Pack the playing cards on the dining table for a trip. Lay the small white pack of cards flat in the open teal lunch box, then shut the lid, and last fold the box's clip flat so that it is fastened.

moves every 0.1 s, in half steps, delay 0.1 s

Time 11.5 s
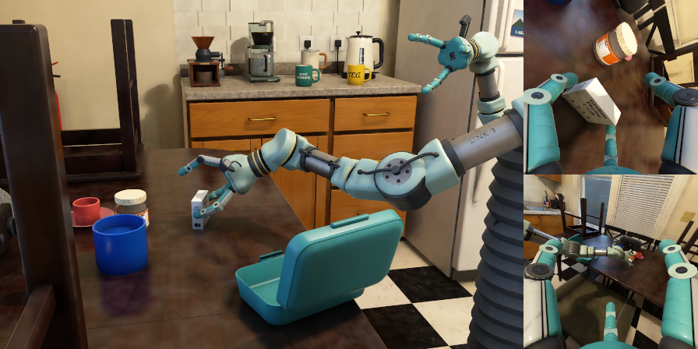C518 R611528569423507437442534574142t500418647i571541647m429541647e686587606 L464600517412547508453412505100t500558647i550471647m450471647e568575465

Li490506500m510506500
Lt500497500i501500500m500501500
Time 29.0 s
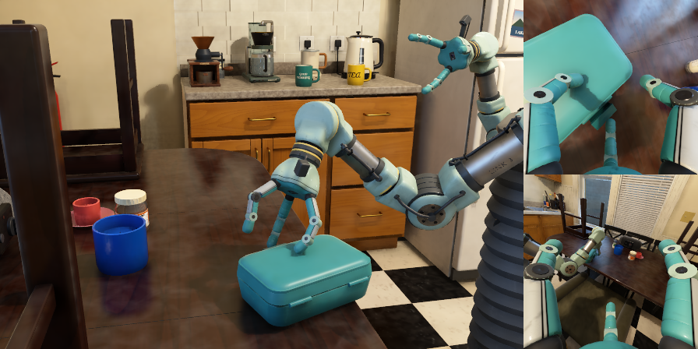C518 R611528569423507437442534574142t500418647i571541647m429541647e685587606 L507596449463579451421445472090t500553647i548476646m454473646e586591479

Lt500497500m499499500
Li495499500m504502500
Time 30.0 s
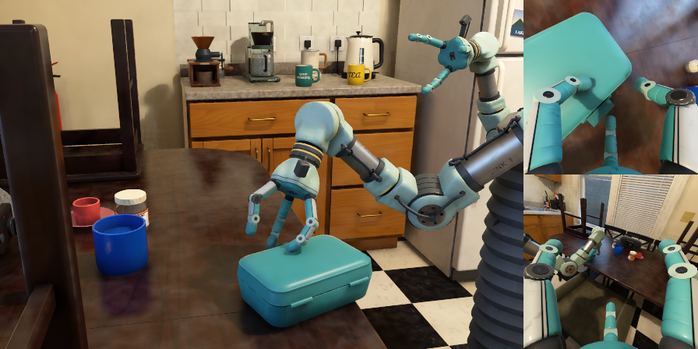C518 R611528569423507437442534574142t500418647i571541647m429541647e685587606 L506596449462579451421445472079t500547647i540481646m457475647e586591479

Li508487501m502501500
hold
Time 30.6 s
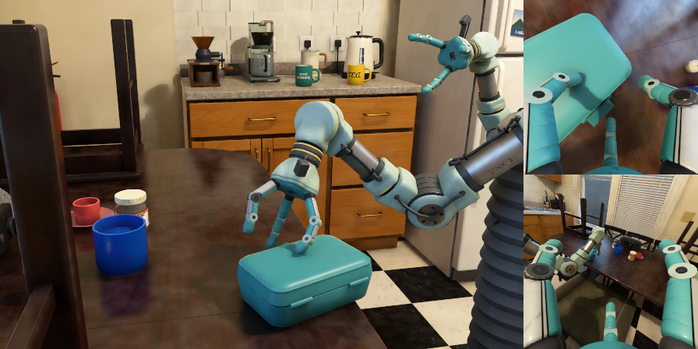C518 R611528569423507437442534574142t500418647i571541647m429541647e685587606 L506596449462579451421445473096t500554647i554472646m453473647e585590479

L500496500t500509500i508483498m492496500
L497482506t500517500i515479496m486492500
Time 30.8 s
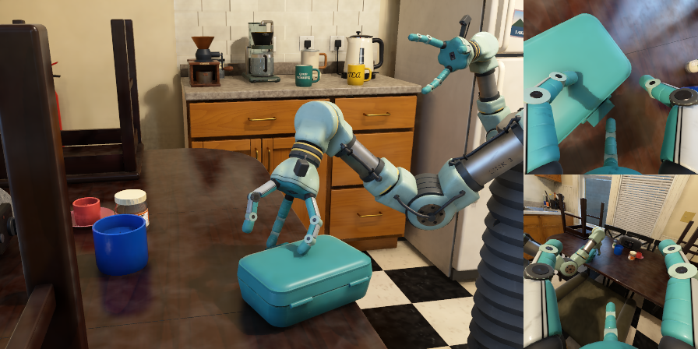C518 R611528569423507437442534574142t500418647i571541647m429541647e685587606 L506596449463579451421445473103t500557647i557469646m451472647e585590479

L496466518t500523500i522477493m480488500
L493448535t500516500i519485493m483490499
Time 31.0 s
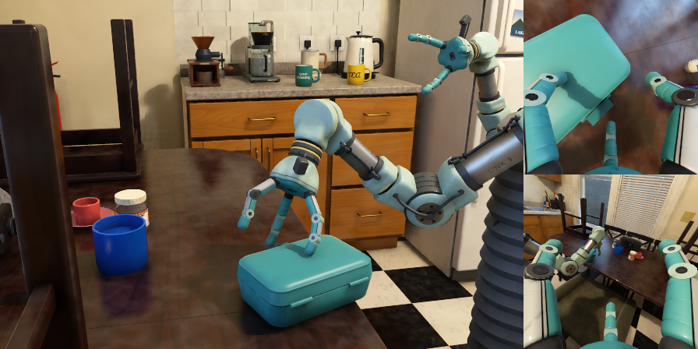C518 R611528569423507437442534574142t500418647i571541647m429541647e685587606 L506594450463579451421445472135t500572647i569452643m439465647e584589480

L499430552t500508500i505503502m490494499
L511414565t500506499i495511506
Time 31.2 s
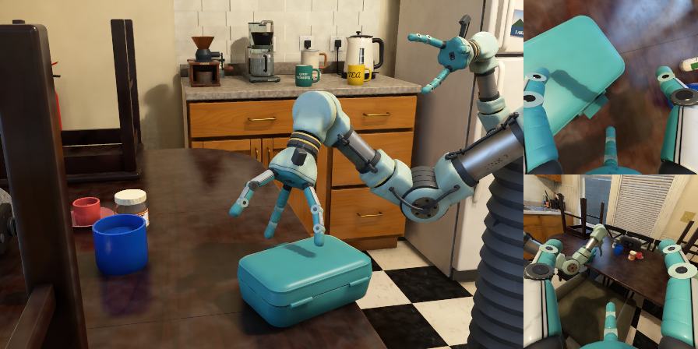C518 R611528569423507437442534574142t500418647i571541647m429541647e685587606 L505589454462579451421445472142t500579647i579447640m430459646e583585484

L521410569t500503499
L525414565i495506503
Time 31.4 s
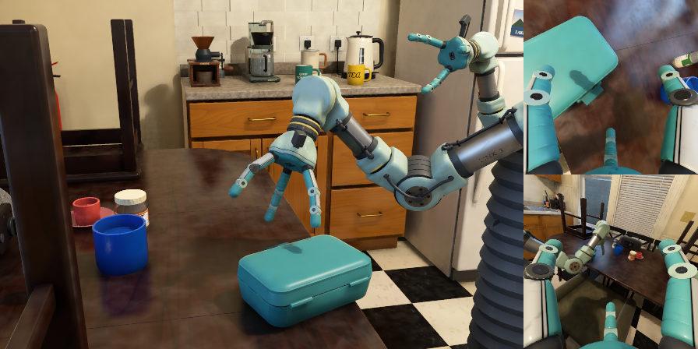C518 R611528569423507437442534574142t500418647i571541647m429541647e685587606 L507581460462579451421445472142t500583646i573456645m429459646e582581490

L523430551
L516448535
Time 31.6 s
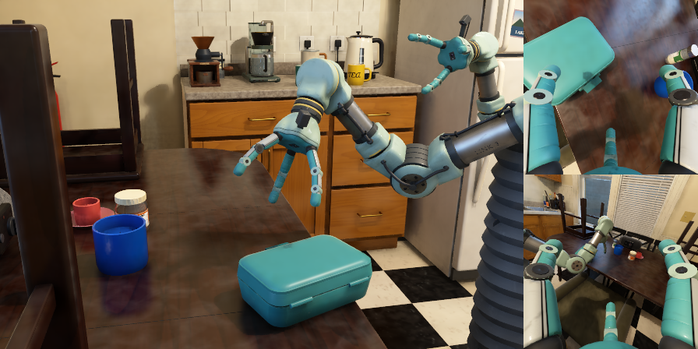C518 R611528569423507437442534574142t500418647i571541647m429541647e685587606 L509575465462579451421445472142t500582646i571458646m429459646e582576495

L510468521
hold
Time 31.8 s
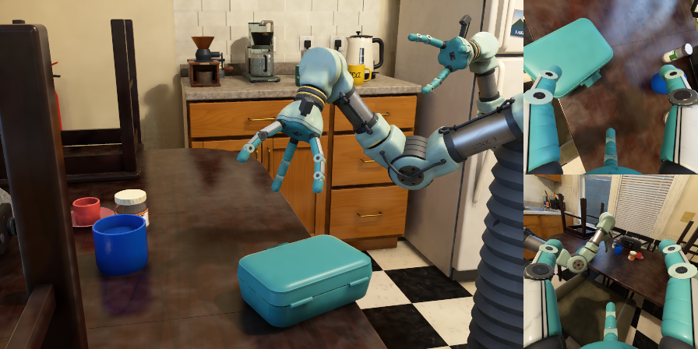C518 R611528569423507437442534574142t500418647i571541647m429541647e685587606 L510572467462579451421445472142t500582646i571458646m429459646e582574498

hold
hold
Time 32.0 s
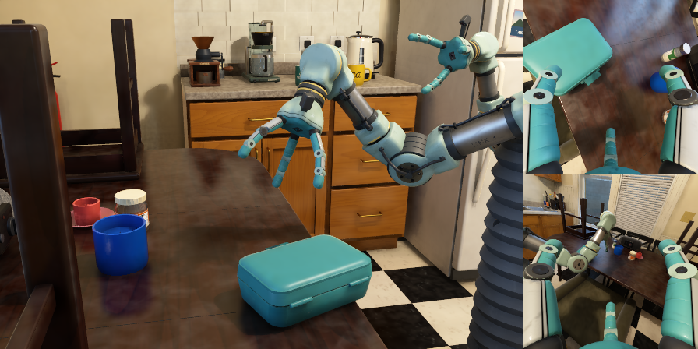C518 R611528569423507437442534574142t500418647i571541647m429541647e685587606 L510571468462579451421445472142t500582646i571458646m429459646e582574498

hold
hold
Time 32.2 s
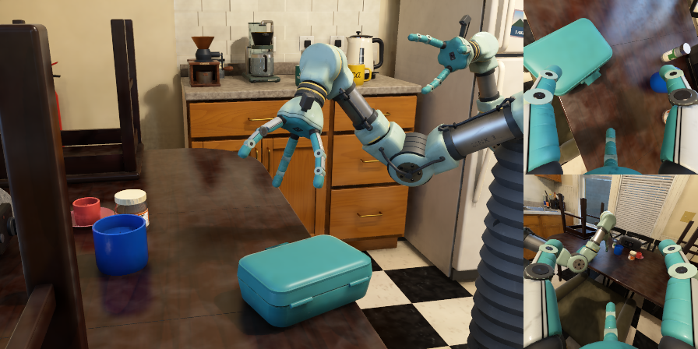C518 R611528569423507437442534574142t500418647i571541647m429541647e685587606 L510571468462579451421445472142t500582646i571458646m429459646e582574498

hold
hold
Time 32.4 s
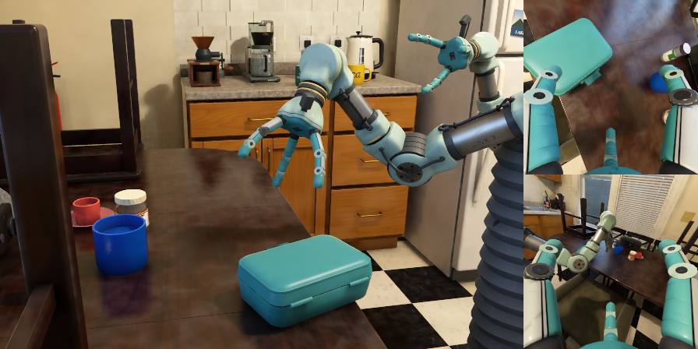C518 R611528569423507437442534574142t500418647i571541647m429541647e685587606 L510571468462579451421445472142t500582646i571458646m429459646e582574498

hold
hold
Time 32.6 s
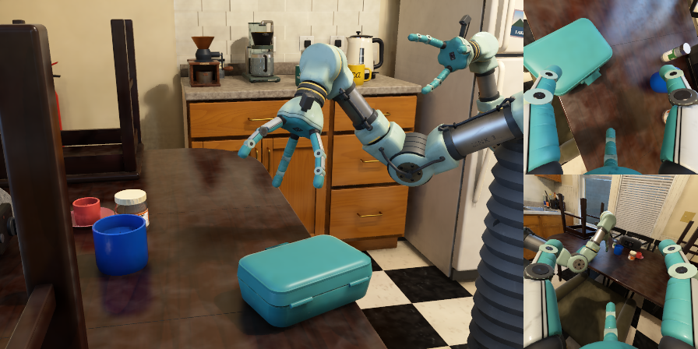C518 R611528569423507437442534574142t500418647i571541647m429541647e685587606 L510571468462579451421445472142t500582646i571458646m429459646e582574498

hold
hold
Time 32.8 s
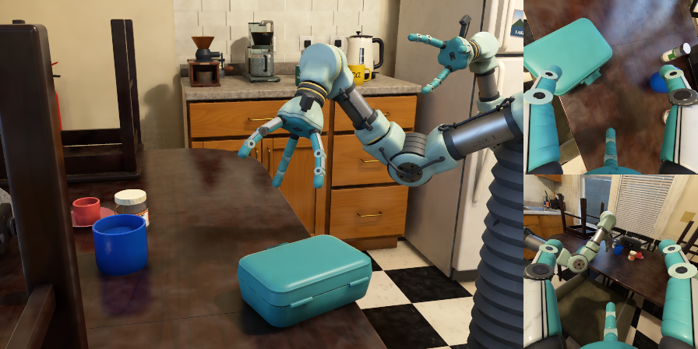C518 R611528569423507437442534574142t500418647i571541647m429541647e685587606 L510571468462579451421445472142t500582646i571458646m429459646e582574498

done
